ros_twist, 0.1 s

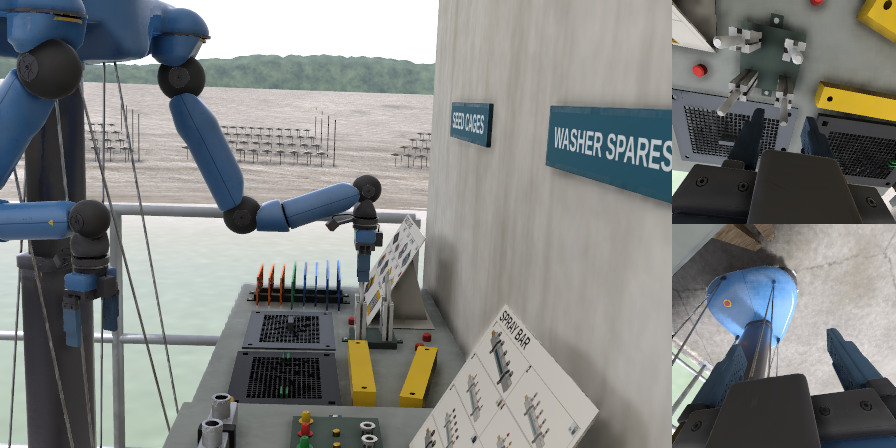R 165 -216 995, 0 0 -100, 0 -100 0, 94. L 493 422 1012, 0 0 -100, 39 -92 0, 44. Base. Camera 1091 -1287 1459, -36 92 -17, 93 37 4

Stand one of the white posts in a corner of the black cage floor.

right_twist: {linear: {x: 0.000, y: 0.000, z: 0.000}, angular: {x: 0.00, y: 0.00, z: 0.00}}
right_gripper: {position: 0.094}
left_twist: {linear: {x: -0.001, y: -0.003, z: -0.174}, angular: {x: 0.00, y: 0.00, z: 0.03}}
left_gripper: {position: 0.044}
cmd_vel: {linear: {x: 0.000, y: 0.000}, angular: {z: 0.00}}
